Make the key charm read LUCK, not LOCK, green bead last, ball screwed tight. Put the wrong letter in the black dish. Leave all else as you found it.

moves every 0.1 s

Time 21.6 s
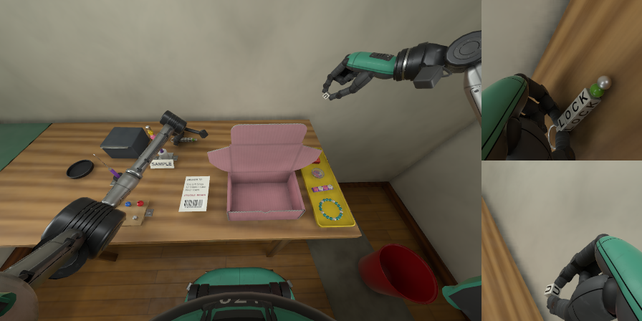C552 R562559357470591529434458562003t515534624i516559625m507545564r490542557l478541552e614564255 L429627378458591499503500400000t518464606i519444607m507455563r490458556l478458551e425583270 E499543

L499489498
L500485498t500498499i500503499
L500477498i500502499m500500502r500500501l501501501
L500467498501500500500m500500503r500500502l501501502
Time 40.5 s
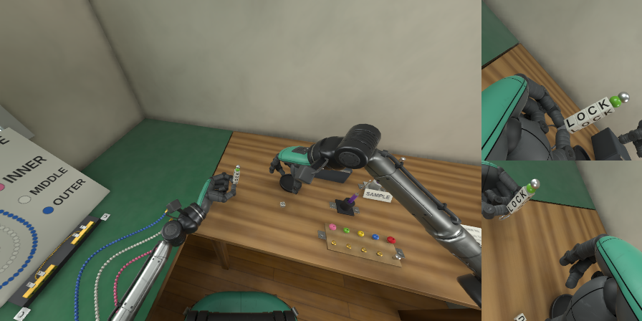C546 R532593322500600500442500582074t515498626i521598626m504577622r490541566l479539559e606579253 L497605327596500527527500404000t518464606i519444608m506456566r490458558l479459553e431603211 E500538

Rt500485497i504511497m502536510
Rm502519500
hold
hold
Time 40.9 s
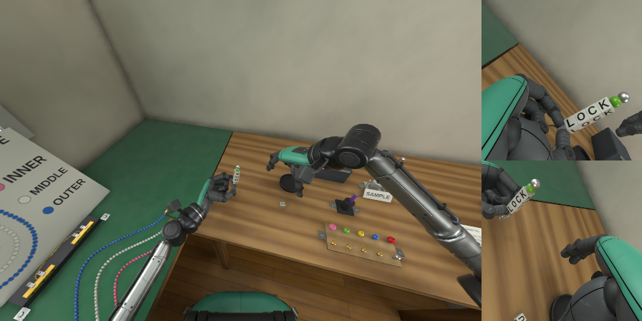C546 R532593322500600500442500582096t515488623i523605624m506606625r490541566l479539559e606579253 L497605327596500527527500404000t518464606i519444608m506456566r490458558l479459553e431603211 E500538

R493495501499507499500t500502500i501495501m500497500
R485489502497516499500t500507501i500488501m500491500 Lt500496498i501504498l500500501
R480485503496523499500t500512501i500485501m500488500 Lm500499499l501500500
R479484503495528499500t500515501i500487500m500488500 Lm500499498r500500499l500500499
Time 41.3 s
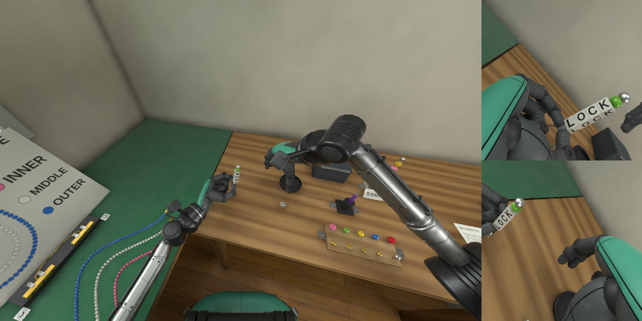C546 R526589322500600495465505593081t515498624i523591625m506596625r490541566l479539559e599581261 L497605327596500527527500404000t518464606i519444608m506456566r490458558l479459553e431603211 E500538

R479485503494532499500t500513500i500488500m500488500 Lr500499499
R480485503494534499500t500512500i500488500m500488500e459497536
R481486503494532499500t500513500i500488500m500488500e478474540
R483487502494530499500t500512500i500488500m500488500e501443546
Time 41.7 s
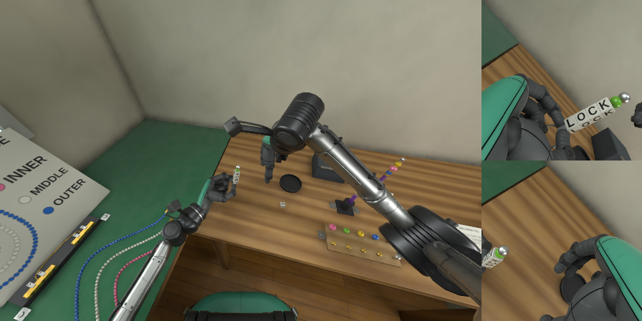C546 R517583323497599487511513599049t515514624i523576625m506580625r490541566l479539559e585578276 L497605327596500527527500404000t518464606i519444608m506455564r490457557l478459552e431603211 E500538

R486488503494532501500t500510500i500495500m500488500e508427544
R487488503494534503500t500509500i500495500m500495500e501430535
R486487503494535505500t500502500m500495500e492442525
R485487502494534506500t500503500m500497500e487454518
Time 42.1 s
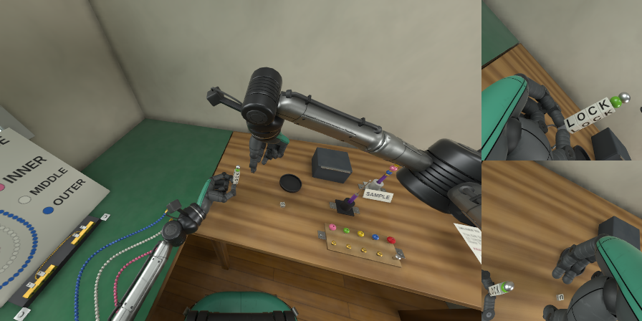C546 R511579324485597483555522580033t515522624i523570625m506571625r490541566l479539559e585551291 L497605327596500527527500404000t518464606i519444608m506455564r490457557l478459552e431603211 E500538

R485486501494534507500i500498500e485463514
R484486501495534507500t499500500i500499500e483470511
R483486502495534507500t500503500i500499500m500498500e481476509
R481486502495534507500t500501500i500501500m500499500e481478507
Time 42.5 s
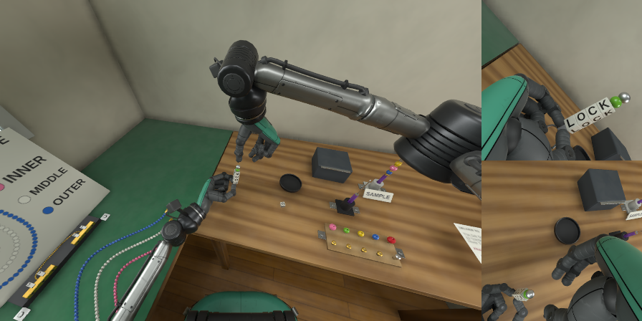C546 R503573325468594488584534543029t515524625i523568625m506568625r490541566l479539559e577537296 L497605327596500527527500404000t518464606i519444608m506455564r490457557l478459552e431603211 E500538

R478491501495532507500e480477506
R475496501495530507500m500501500e481475504
R482506501497521505500e487480502
R492515501499509502500i500499500e496489500
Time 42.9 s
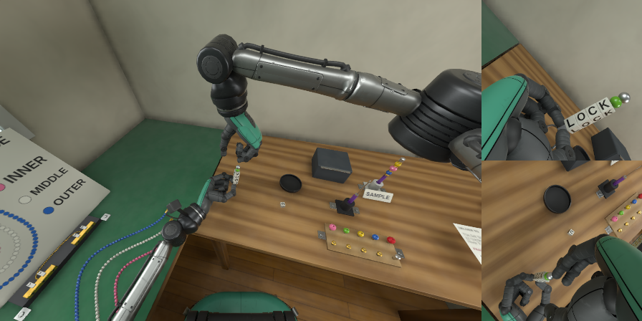C546 R495573326459591496591542509029t515525625i523569625m506569625r490541566l479539559e570528298 L497605327596500527527500404000t518464606i519444608m506455564r490457557l478459552e431603211 E500538

R499515500e500496500
R501507500e501498500
hold
hold
hold
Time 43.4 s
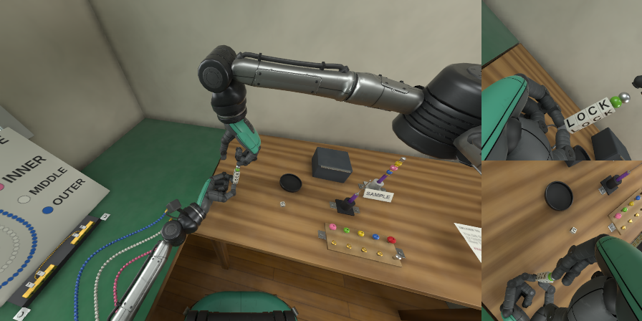C546 R495576326458591496590542509029t515525625i523568625m506569625r490541566l479539559e570526298 L497604327596500527527500404000t518464606i519444608m506455564r490457557l478459552e430603211 E500538

hold
R506506501499500504500e512499497
R512512502499500508500e523499494
R515513503499500510500e529505492
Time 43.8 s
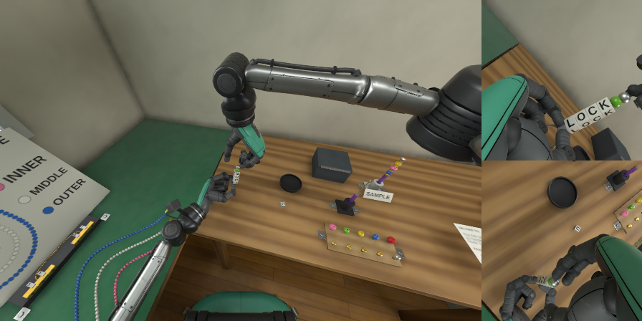C546 R498579327452588496587548508029t515525625i523568625m506569625r490541566l479539559e575526297 L497605327596500527527500404000t518464606i519444608m506455564r490457557l478459552e431603211 E500538

R513511502499500509500e524509493
R508507501499500505500e515506495
hold
hold
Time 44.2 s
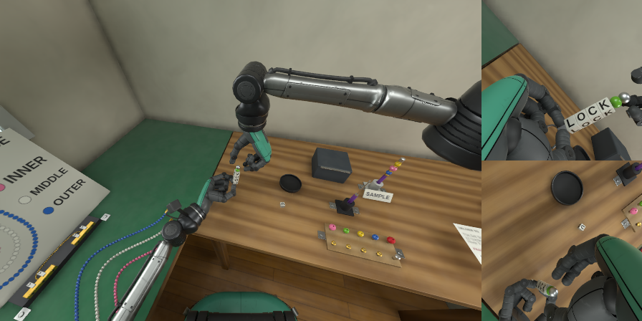C546 R500582327446584495584554508029t515525625i523568625m506569625r490541566l479539559e582529295 L497605327596500527527500404000t518464606i519444608m506455564r490457557l478459552e431603211 E500538

hold
R499504500500500501500t500503500i500497500m500497500
R498507500t500505500i500495500m500495500
R498507499t500505500i500495500m500495500
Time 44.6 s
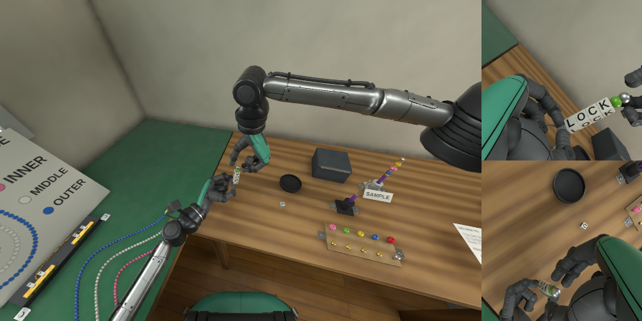C546 R499584327445584495583555508022t515528625i523565625m506566625r490541566l479539559e582530295 L497605327596500527527500404000t518464606i519444608m506455564r490457557l478459552e431603211 E500538

R498504499t500505500i500495500m500495500
Rt500505500i500495500m500495500
R500500500t500505500i500495500m500495500
Rt500505500i500495500m500495500
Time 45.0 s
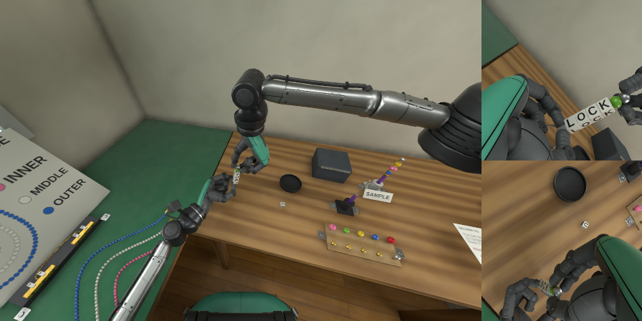C546 R499584327445584495583555508010t515534625i524559626m506560625r490541566l479539559e581530295 L497605327596500527527500404000t518464606i519444608m506455564r490457557l478459552e431603211 E500538

Rt500505500i500495500m500495500
Rt499500500i500494500m500499500
Rt500500499i500494499m500500499
Rt500506498i500498499m500497498
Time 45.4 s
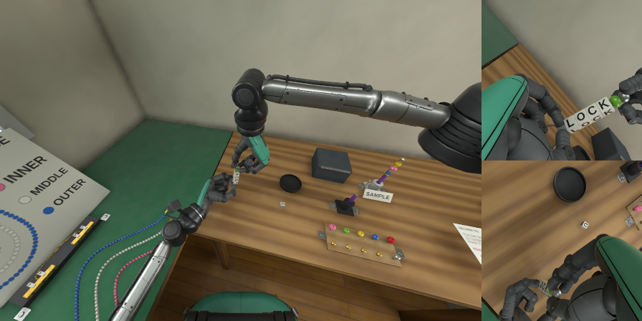C546 R499584327446584495583555508007t515534625i524553626m506558625r490541566l479539559e581530295 L497605327596500527527500404000t518464606i519444608m506455564r490457557l478459552e431603211 E500538

Rt501510498i499499499m500495499r500500497l500501498
Rt501509498i499501499m500496499
Rt501507498i499499499r500500497l501500497
R500500500501498500500t501508497i500497499m500494497r500500497l501501498
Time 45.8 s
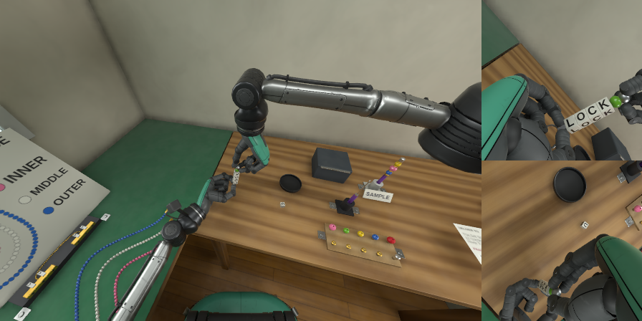C546 R499584327446584495583555508006t515536625i523555625m507559626r490540563l479539556e581530295 L497605327596500527527500404000t518463606i519444608m506455564r490457557l478459552e431603211 E500538

R500500501502490500500t500509497l501501498
R499500502504479500500i499497499r500500497l500500498
R498500502505466500500r500500497l500500498
R498500503506456500500l500500498e506498498
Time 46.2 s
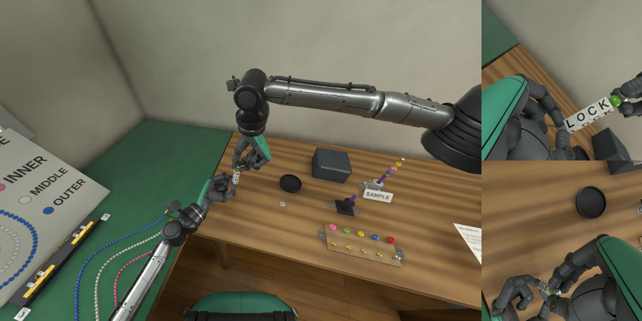C546 R499584327451585480574553541006t516536624i523555625m507558626r490540559l479540554e582530295 L497605327596500527527500404000t518464606i519445608m506455564r490457557l478459552e431603211 E500538

R498499503507451501500m499494498r500501498l500501498
R497499502507450501500r500501498
R496499501508450501500e506500497
R496500500508450500500t499510497i499495498m500498499r500501498l500501499e504500498
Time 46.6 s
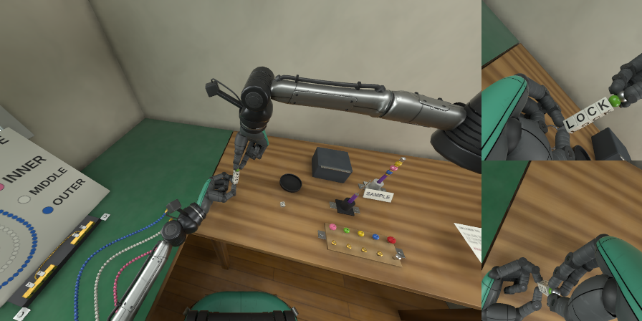C546 R498584327473587460526547584003t516537624i523555625m506554625r490541557l478541552e585530294 L497605327596500527527500404000t517464606i519445608m506455564r490457557l478459552e430603211 E500538

R496499499507450500500t499511497i499494498e504502498 Lt501495497m500500499r500500499l500499499
R496500499507450500500t499511497m500498499e503504499
R497500499507450501500m500497499r499501499e502504499
R497500498507450501500i499493498 Lt501494496i501505498
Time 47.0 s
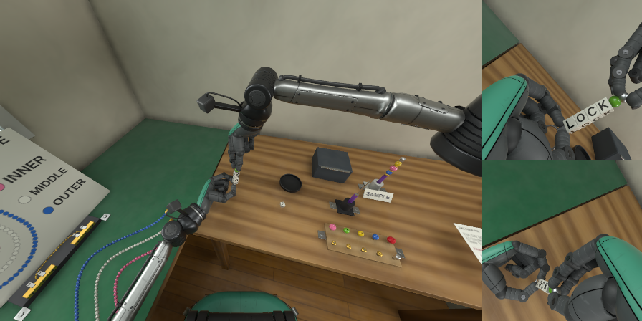C546 R498584327503591460461538584002t516538624i524555625m506555625r490542556l478542551e586531293 L497605327596500527527500404000t517464606i519445608m506455564r490457557l478458551e431603211 E500538

R497499497507450501500 Lt501493496i501506497
R497501496507450501500 Lt501491495i501507497m500500499
R498500496507450500500e496505502 Li501508496
R499500496507450500500e496503502 Lt502490494r500499499
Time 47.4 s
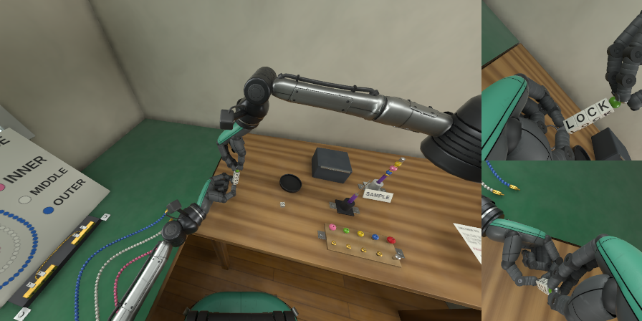C546 R498584327526595480414531540001t516538624i524554625m506555625r489543556l478542551e584533294 L497605327596500527527500404000t517464606i519445608m507455563r490457556l478458551e431603211 E500538

R500500495507450501500e495504502
R500500495507452501500e495506502 Lt502492496i501506497
R501500496506460500500e495505502 Lt502491495
R501501497504470500500e495504502 Li501507496
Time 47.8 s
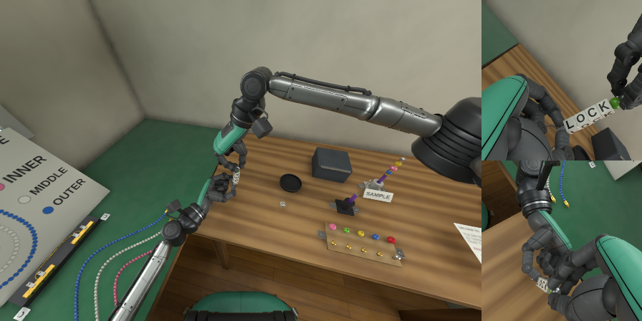C546 R498584326529595507406530484001t516538624i524554625m506555625r489543556l478542551e582535295 L497605327596500527527500404000t517464606i519445608m507455563r490456556l478458551e431603211 E500538

R500500499501484500500 Lt503490494i502508495
R500501499500495500500
hold
R501501500500500500500
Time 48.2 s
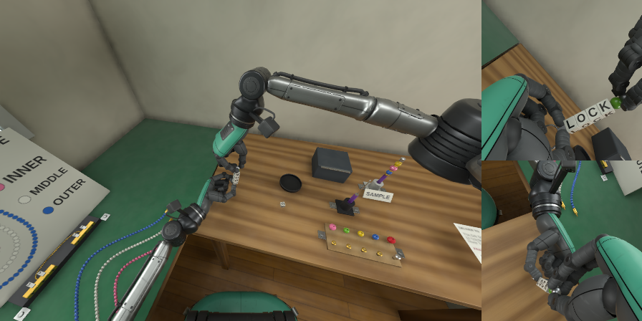C546 R498584326528595511408530475001t516538624i524554625m506555625r489543556l478542551e582536295 L497605327596500527527500404000t518464606i520445608m507455563r490456556l478458551e431603211 E500538

hold
hold
Rt499508497i499496498m500497499
Rt500503499i499499499m500499499 Li500507497
Rt500499500i500501500m500501500 Lt502491495i500506497
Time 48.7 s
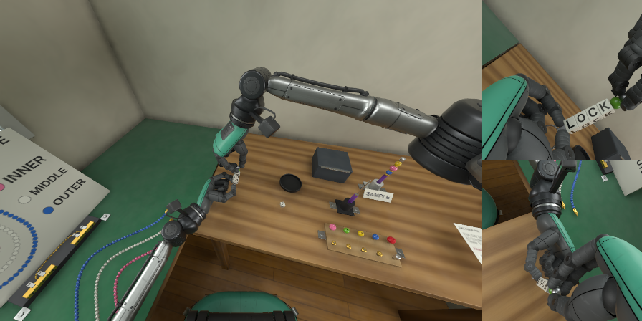C546 R498584326528596511408529475003t516537624i524555625m506555625r489543556l478542551e582536295 L497605327596500527527500404000t517464606i519445608m507455563r490456556l478458551e431603211 E500538

Rt500499500i500501500m500502500
Rt500499500i500502500m500503500 Lt502492495i501506497
Rt500498500i500503500m500503501
Rt500495500i500507500m500507501r500499501l500499501
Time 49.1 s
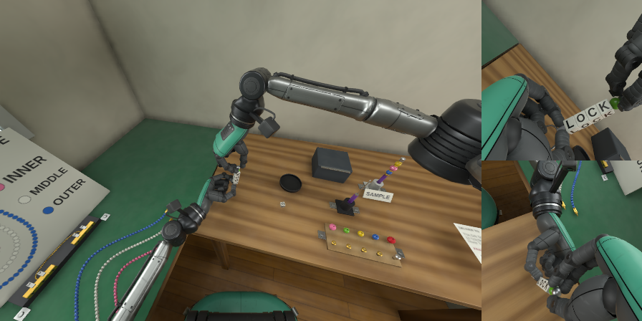C546 R498584326528595510408530475008t516534625i524557625m506558625r489543556l478542551e582536295 L497605327596500527527500404000t517464606i519445608m507455563r490456556l478458551e431603211 E500538

Rt500488499i500512500m500513500r501497503l500500503 Li501505497
Rt500490500m501514500r500498506l500499504 Lt502494496i501504498
Rt499494500m501506500r500499504l501497504 Lt501496498i500502499
Rr500500503l501498504 Lt501497498m500500502r500501501l501501501
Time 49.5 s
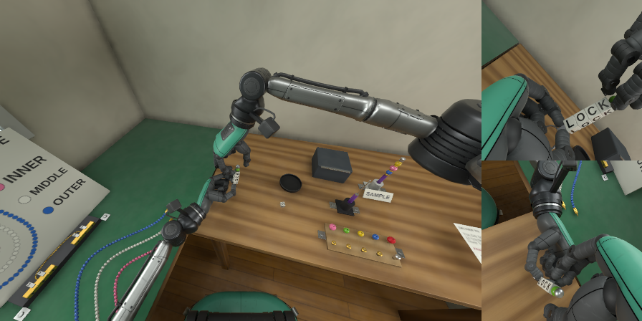C546 R498584326528595510408530475030t515524624i524568625m507571625r490540561l478539556e582536295 L497605327596500527527500404000t518464606i519444608m507455563r490457556l478458551e431603211 E500538

Rm500498500r500500502l501499504 Lm500500503r500501502l501501502
R500498500500502500500t500501500r500500502 Lr500501503
R500494501499511500500r500500502 Lm500500502
R501491502497521500500r500500502
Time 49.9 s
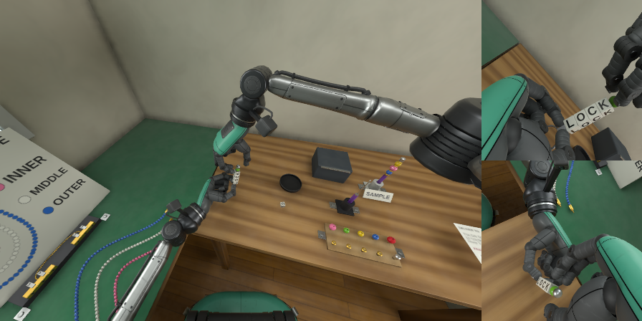C546 R498582326529596506406529485029t515525624i524569625m506569625r490540564l479539559e582535295 L497605327596500527527500404000t518464606i519444608m507456566r490458559l479459553e431603211 E500538

R501492503495534500500r500500502
R501495503493544500500e507491497
R501498504493549499500e507490497
R501499504493550499500e507491497
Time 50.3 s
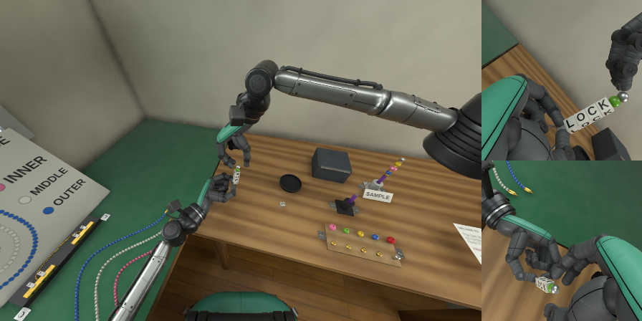C546 R499581327525595479414532541029t515525624i524569625m506569625r490540566l479539559e584532294 L497605327596500527527500404000t518464606i519444608m507456566r490458559l479459553e431603211 E500538

R502501503493550500500
R502500503493550500500
R503500502493550500500
R503500501493550499500e501492499
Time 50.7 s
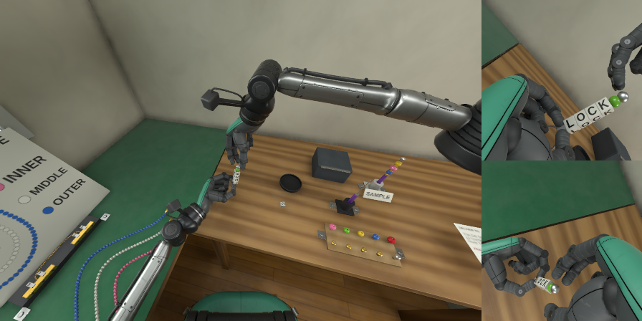C546 R499581327502591459462538584029t515525624i524569625m506569625r490540566l479539559e586530293 L497605327596500527527500404000t518464606i519444608m507456566r490458559l479459553e431603211 E500538

R503501501493550499500
R503501500493550499500
R504501499493550499500
R503500499493550499500e495495502
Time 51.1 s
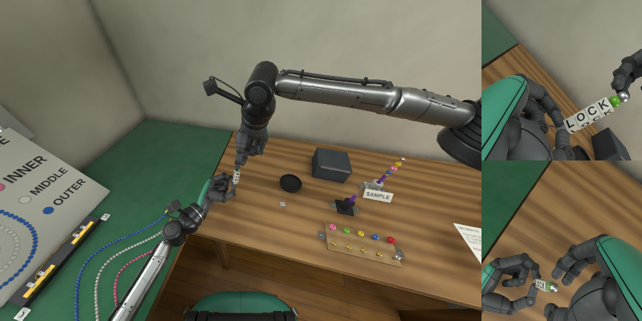C546 R499581327472587460527547584029t515525624i524569625m506569625r490540566l479539559e586529293 L497605327596500527527500404000t518464606i519444608m507456566r490458559l479459553e431603211 E500538

R503500499493550500500
R503501498493550500500
R503501497493550499500e493498503
R502501497493548499500
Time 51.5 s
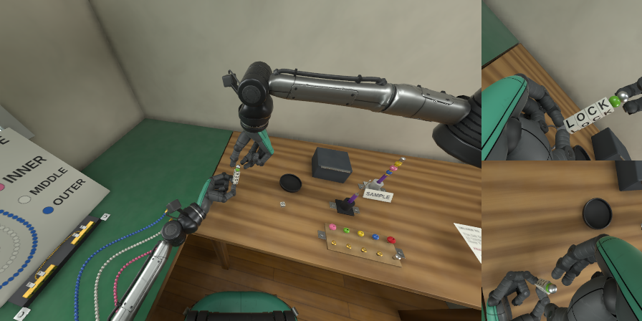C546 R500581327450584481575553540029t515525624i524569625m506569625r490540566l479539559e584527294 L497605327596500527527500404000t518464606i519444608m507456566r490458559l479459553e430603211 E500538

R501500497494540500500
R500500498496529500500
R500500499497516500500
hold
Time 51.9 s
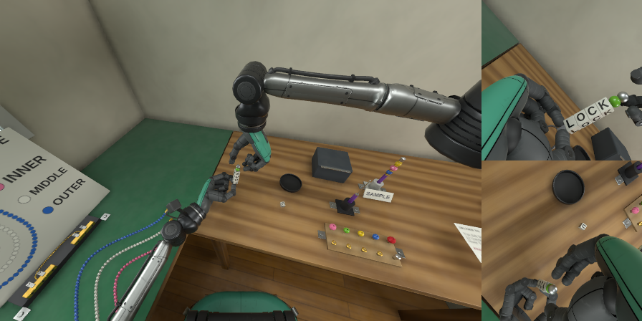C546 R500581327445584495583555507029t515525624i524569625m506569625r490540566l479539559e582528295 L497605327596500527527500404000t518464606i519444608m507456566r490458559l479459553e430603211 E500538

hold
R500504501499499499500t500503500i500498500m500498500
R500507502t500505500i500496500m500495500
R500507501t500505500
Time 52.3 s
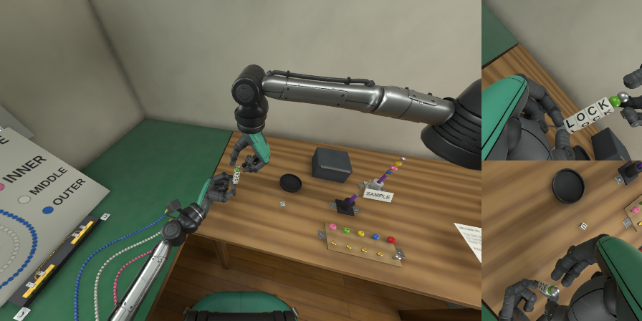C546 R500583327446584494584554507022t515528624i524566625m506566625r490540566l479539559e581528295 L497605327596500527527500404000t518464606i519444608m507456566r490458559l479459553e430603211 E500538

R500504500t500505500i500496500m500495500
R500502500499500500500t500504500i500496500m500495500
Rt500504500i500496500m500495500
R499500500500500500500t500504500i499495500m500495500
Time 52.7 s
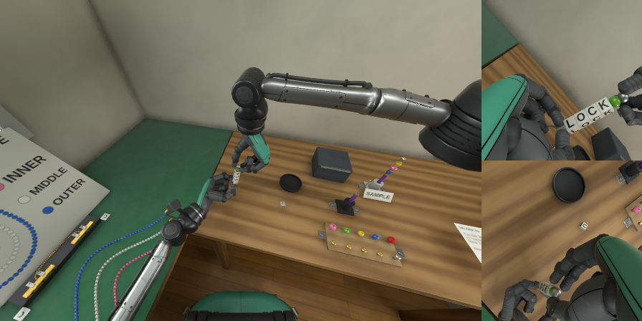C546 R500584327446584493584554507012t515533625i524561625m506560625r490540566l479539559e581529295 L497605327596500527527500404000t518464606i519444608m507456566r490458559l479459553e430603211 E500538

Rt500505500i499495500m500495500
Rt500505500i500495500m500495500
Rt500500499i500495500m500500499
Ri500495500m500501499
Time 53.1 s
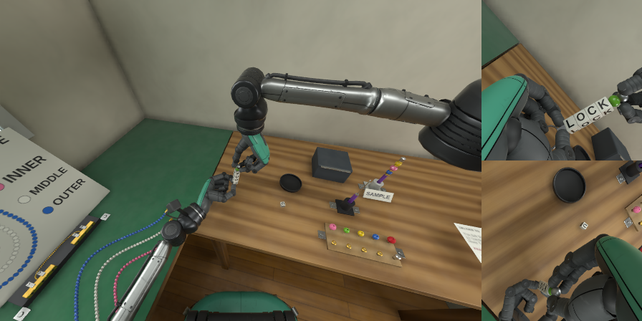C546 R499584327446584494584554507007t515534625i524556626m506558625r490540566l479539559e581529295 L497605327596500527527500404000t518464606i519444608m507456566r490458559l479459553e430603211 E500538

Rt500506498i499499499m500497499
Rt501511498i499499499m500495499r500501498l500501498
Rt501508499i500500499m500496499r500500497
R500499500500498500500t500509498i500498499m499495498r500500497l501500497e501496499
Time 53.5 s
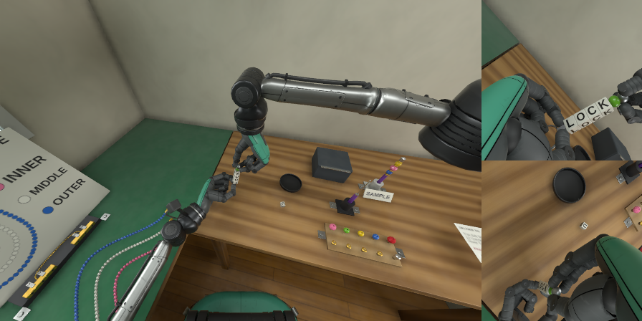C546 R499584327446584493584554507006t516536625i524557625m507558626r490540563l478540557e581529295 L497605327596500527527500404000t518464606i519444608m507456566r490458559l479459553e430603211 E500538

R500499501501489500500t500509497i499496498m499494497r500500497l501500498
R500499502503478501500t500510497m499493497r500500497l501501498
R499500502505464502500i499495498r500500497l500500498
R498499503507453502500m500496499r500500497l500500498e508499497
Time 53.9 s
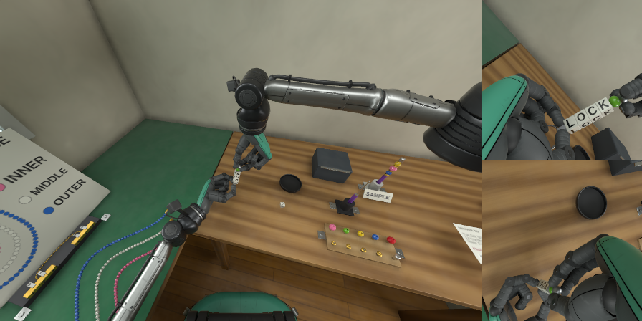C546 R499585328451584477573554542003t516538624i524557625m506555625r490540560l479540555e582529295 L497605327596500527527500404000t518464606i519444608m507456566r490458559l479459553e431603211 E500538

R497499503508448501500t500509497i499494498l500500498
R497499502508447501500t500510497r500501498l500501498
R496499501507446502500t500511496i498493498m500496498r500501498l500501498e505502498
R496499501507446502500e505502498
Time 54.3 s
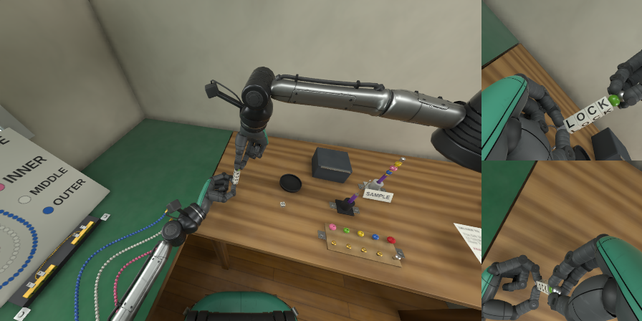C546 R499584328476587456519549585002t516538624i524557625m506555625r490541557l478541552e585529294 L497605327596500527527500404000t518464606i519444608m507456566r490458559l479459553e431603211 E500538

R496499500508447502500r500501499l500501499e503503499
R496499499508447502500e503505499
R496499498508447502500e500506500
R497499497508447502500t500510497r499501499e500506500
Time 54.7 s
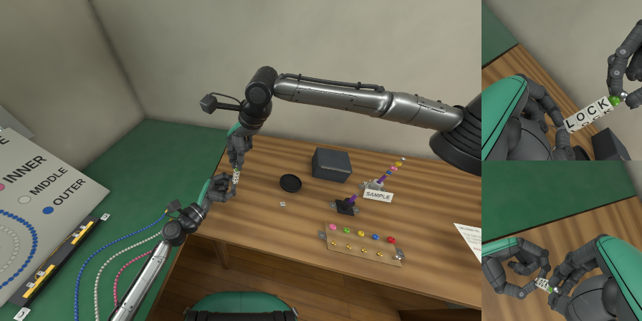C546 R498584327508591460451539578002t516538624i524557625m506555625r490542557l478542551e585531294 L497605327596500527527500404000t518464606i519444608m507456566r490458559l479459553e431603211 E500538

R497499497507447501500
R498500496507447501500
R498500496507446502500
R499500496508446502500e495506502
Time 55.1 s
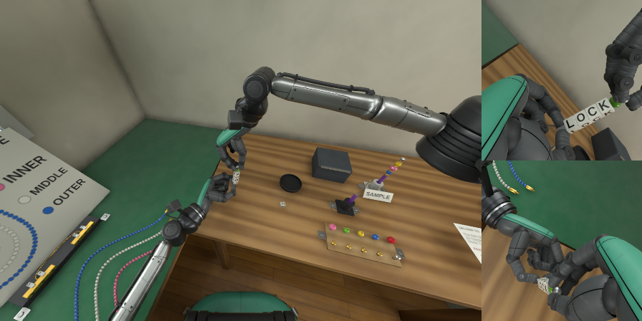C546 R498584327528595485408531525003t516538624i524556625m506555625r490542556l478542551e583534294 L497605327596500527527500404000t518464606i519444608m507456566r490458559l479459553e431603211 E500538

R501499496508447502500e494503502
R502499496507447501500e492504503
R502500496507446501500e492505503
R502501496507446502500t499509497i499494498r500501500e492504503
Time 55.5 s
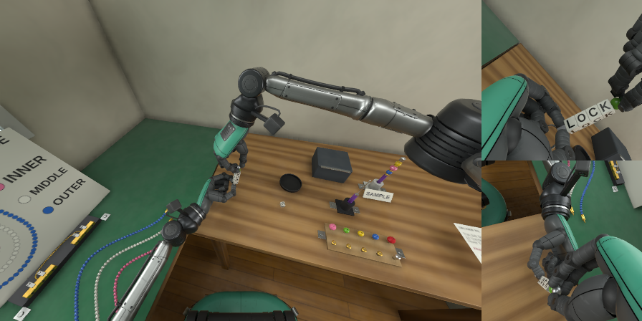C546 R499584326525595518415530456003t516538624i524556625m506555625r490542556l478542551e580536295 L497605327596500527527500404000t518464606i519444608m507456566r490458559l479459553e431603211 E500538

R502499497507447502500e493502502
R503500497507447501500
R504501498507447501500
R504500499507447501500t500510497e497499501
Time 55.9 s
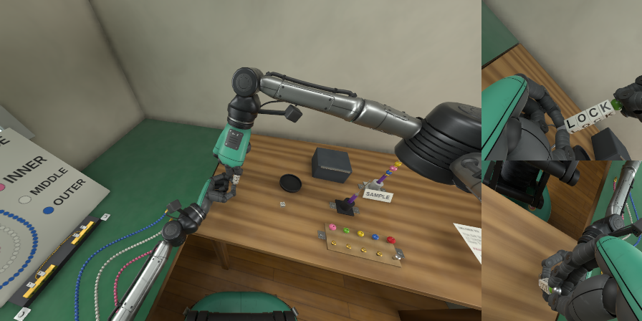C546 R499584326499593538468536412002t515538624i524556625m506554625r490543556l478542551e578537296 L497605327596500527527500404000t518464606i519444608m507456566r490458559l479459553e431603211 E500538

R504500500507446501500i498493497e497497501
R504500501508446501500e498497501
R504500501507447501500e500497500
R504500502507449501500t500511496e501497500
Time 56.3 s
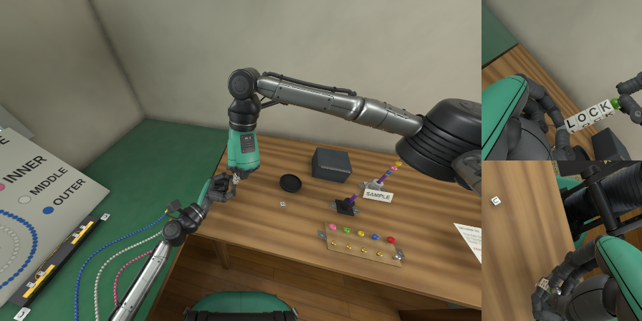C546 R500584326468588534537545419002t515537624i524556625m506554625r490543556l478542551e577536296 L497605327596500527527500404000t518464606i519444608m507456566r490458559l479459553e431603211 E500538

R503500502506458501500e501497500
R501500502504469500500
R501499501502483500500
R500500500501494500500
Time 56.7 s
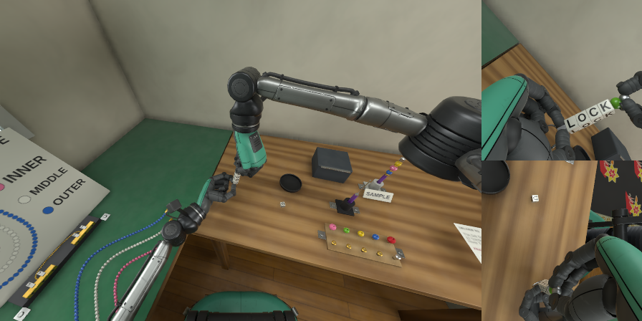C546 R500584327455586524564549441002t515538624i524556625m506554625r490543556l478542551e578535296 L497605327596500527527500404000t518464606i519444608m507456566r490458559l479459553e431603211 E500538

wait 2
Rt501508498i499495499m500497499
Rt500503499i500498499m500499499
Rt500499500i500501500m500501500
Rt500499500m500501500
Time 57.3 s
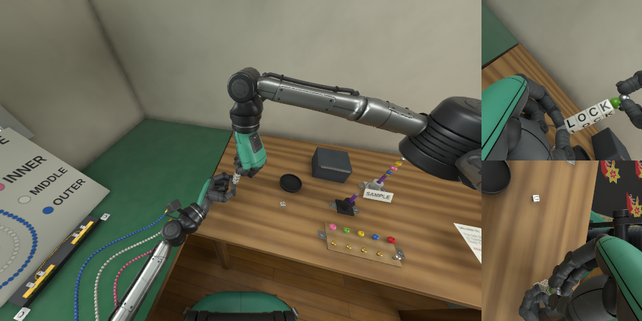C546 R500584327455586524564550441004t515536625i524557625m506555625r490543556l478542551e578535296 L497605327596500527527500404000t518464606i519444608m507456566r490458559l479459553e430603211 E500538

Rt500499500i500502500m500502500
Rt500498500i500502500m500503500
Rt500494500i500506500m500507500r500499501l500499501
Rt500489500i500511500m500512501r500500503l500500503
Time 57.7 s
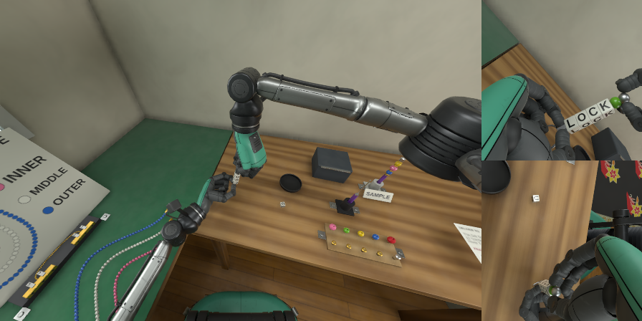C546 R500584327455586524564550441011t515533625i524560625m506559625r490543556l478542552e578535296 L497605327596500527527500404000t518464606i519444608m507456566r490458559l479459553e430603211 E500538

Rt500491500i500509500r500498506l501498505
Rr500499503l500499503
R500499500r500497504l501498504
Rm501500500r500498503
